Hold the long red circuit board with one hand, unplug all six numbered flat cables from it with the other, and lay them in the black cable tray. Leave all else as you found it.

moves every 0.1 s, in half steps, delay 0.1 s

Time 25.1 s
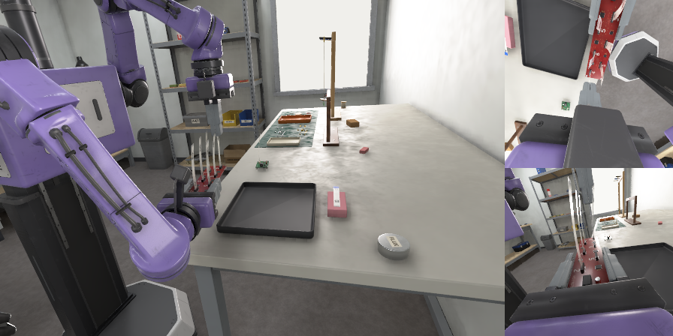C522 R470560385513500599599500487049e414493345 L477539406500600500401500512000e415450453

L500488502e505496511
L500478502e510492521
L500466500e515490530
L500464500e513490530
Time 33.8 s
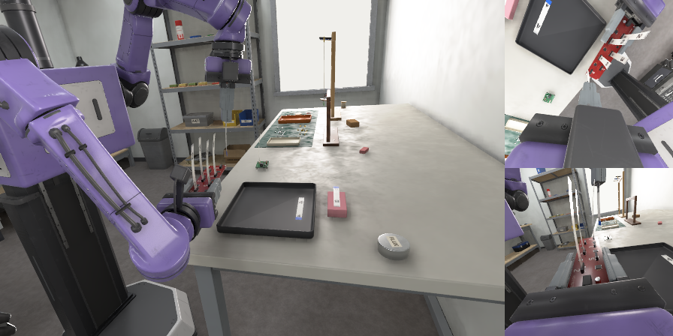C522 R470560385513500599599500487049e414493345 L485531405482598492407480468000e435456462

L568504466485430524500
L569510464483430524500
L571526464481430522500
L571546464480430520500
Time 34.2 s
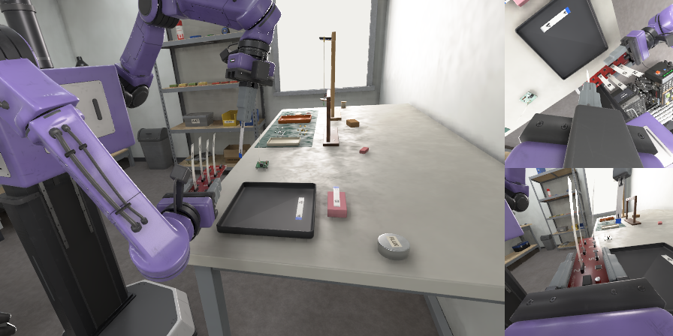C522 R470560385513500599599500487049e414493345 L496532399475594477428466440000e445464461

L573574464478430518500
L573596464476432515500
L570612470476436513500
L565620477479442510500
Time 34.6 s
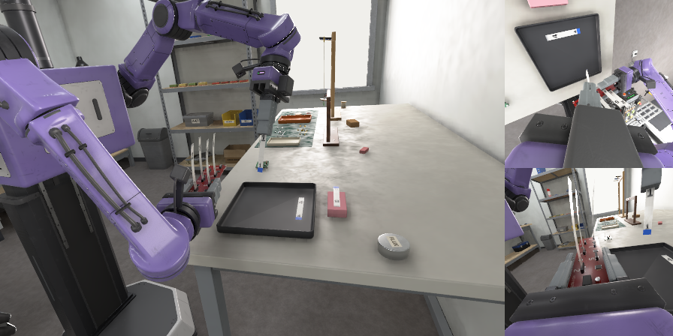C522 R470560385513500599599500487049e414493345 L506542394477588458457452423000e452473461

L553622492483454506500e536558500
L541618507487466505500e532554502
L528612519
L519604530
